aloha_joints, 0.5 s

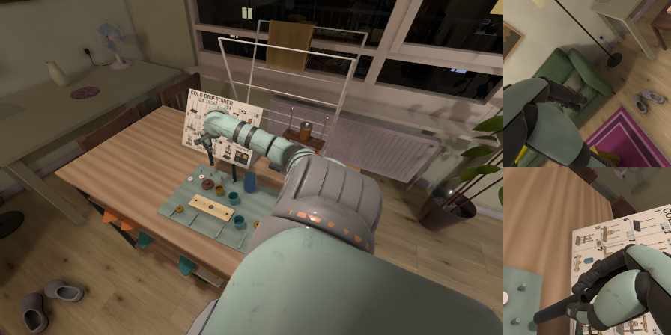R joints 11 53 1 83 56 -76 52, 468 -554 160, 0 0 -100, 86 -51 1, 9, tips 13 28 104, 20 49 105, 5 50 105. L joints 81 86 -47 106 119 -103 73, 462 319 527, 0 0 -100, -100 0 0, 81, tips 13 10 103, 18 -89 104, 3 -90 105. Torso joints 424. Base. Head -63 46. Camera 32 -72 698, 31 -62 -72, -89 -46 1
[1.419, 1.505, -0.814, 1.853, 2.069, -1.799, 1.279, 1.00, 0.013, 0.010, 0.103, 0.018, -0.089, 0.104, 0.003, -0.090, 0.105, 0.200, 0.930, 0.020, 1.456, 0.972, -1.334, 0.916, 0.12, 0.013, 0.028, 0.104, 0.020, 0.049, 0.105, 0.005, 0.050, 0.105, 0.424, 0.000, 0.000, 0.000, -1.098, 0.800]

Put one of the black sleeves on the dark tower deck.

[1.419, 1.504, -0.815, 1.851, 2.068, -1.798, 1.278, 1.00, 0.013, 0.010, 0.103, 0.018, -0.089, 0.104, 0.003, -0.090, 0.105, 0.015, 1.132, 0.258, 1.562, 1.239, -1.458, 0.917, 0.00, 0.013, 0.037, 0.101, 0.019, 0.045, 0.104, 0.005, 0.045, 0.103, 0.424, 0.000, 0.000, 0.000, -1.096, 0.799]
